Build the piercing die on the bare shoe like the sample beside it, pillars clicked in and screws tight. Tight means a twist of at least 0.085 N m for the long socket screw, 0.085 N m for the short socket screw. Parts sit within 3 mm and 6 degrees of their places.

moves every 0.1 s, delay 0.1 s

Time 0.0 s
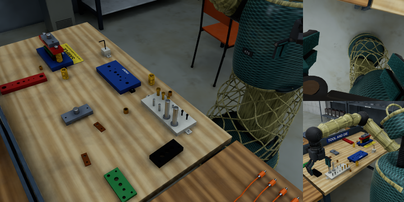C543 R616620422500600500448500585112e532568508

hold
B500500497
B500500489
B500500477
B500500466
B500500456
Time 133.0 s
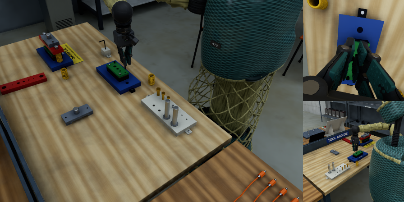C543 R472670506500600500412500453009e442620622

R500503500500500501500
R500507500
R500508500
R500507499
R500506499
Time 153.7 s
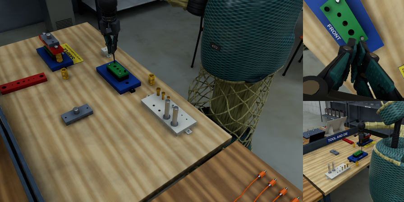C543 R454667526500600500406500534004e452621646

R497500502500552500500
R497500503500553500500e502500503
R498500504500553500500
R499500504500552500500
R500500505500552500500e503501506
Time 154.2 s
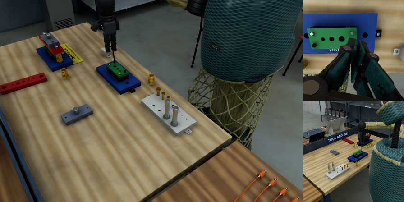C543 R452667528500600500477500597004e453620648

R501500505500553500500e502505504
R502500504500552500500
R503500504500550500500
R503500503500550500500
R504500503500549499500
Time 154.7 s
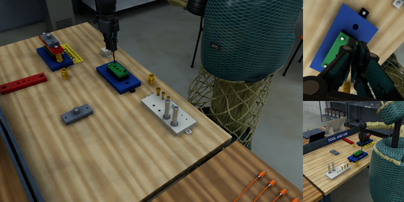C543 R453667531499600500567501574004e455620650

R502498501500530499500
R501495500500505500500
R499495498500479500500e499502498
R498497497500460500500e498503497
R497499496500452500500
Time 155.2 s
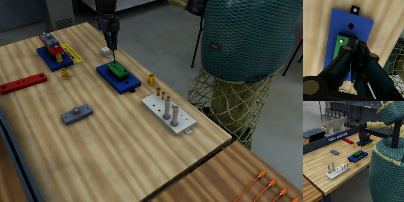C543 R453665531500600500576500565004e455620651

R498499495500451500500
R499499495500450501500e497502494
R500499495500448501500
R501500495500448500500
R502500495500448500500
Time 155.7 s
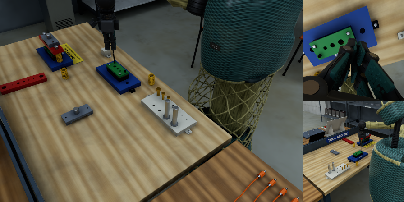C543 R452665529500600500492500600004e454620648

R503500495500447500500e497503494
R504499495500447500500
R504500496500447500500
R505500497500447500500
R506499498500447500500e499501499
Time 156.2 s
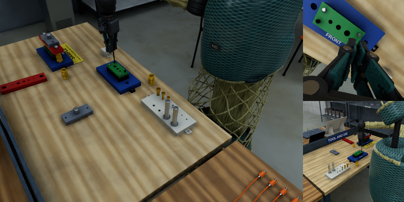C543 R454665526500600500412500548004e452620646

R506499499500448500500e499504499
R505500500500447500500e500502501
R505500501500447500500e500503500
R505499502500448500500
R504500503500448500500
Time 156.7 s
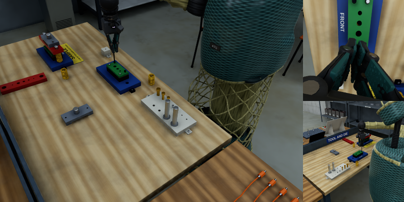C543 R457665526500600500412500453004e452621646

R503500503500448500500
R503499504500449500500e502502505
R503499504500450500500e502504506
R501500505500450500500e502505504
R500500505500449500500
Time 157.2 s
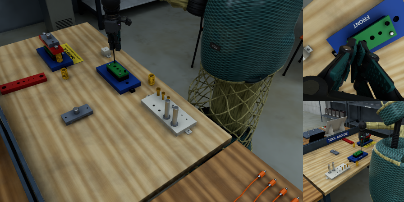C543 R458665529500600500488500401004e453622648

R499500504500450500500
R499499504500450500500
R498499503500450500500e502503505
R497500503500452500500
R498502502500467500500
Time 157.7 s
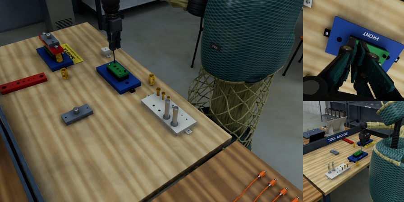C543 R457665531500600500566500425004e454623650

R499504500500486500500
R501504500
hold
hold
R500500500500500500500
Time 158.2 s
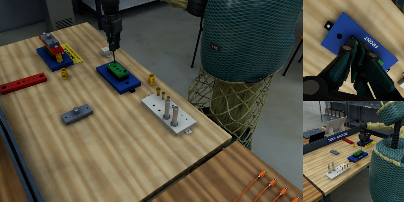C543 R457667531500600500586500449004e455624651

R501500499500501500500
R502500498500514500500
R503500498500529500500
R503500497500541500500e498502497
R503500496500547500500
